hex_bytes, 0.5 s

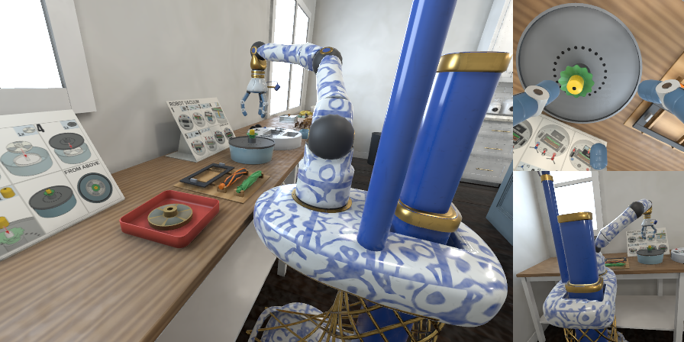R 3 132 1071, -2 100 0, -39 0 -92, 80, tips 0 -48 146, 42 24 147, -42 24 147. Base. Camera 360, 1 36 93, 100 -4 0

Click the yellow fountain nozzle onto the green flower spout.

8E38EE7AD80F8178036F4800800800800800800800800800800800800
